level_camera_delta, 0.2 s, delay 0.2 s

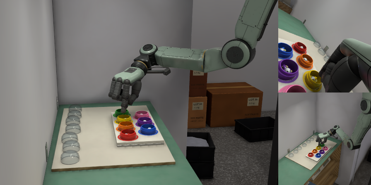R -55 395 1190, -23 91 -34, -50 -41 -76, 0, tips 27 53 96, 23 57 149, 8 53 90, -13 48 80. Base. Camera 464, 0 27 96, 100 -1 0

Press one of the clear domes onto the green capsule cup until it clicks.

R500489500t500501499i499502501m500499500r500500500 B500500500
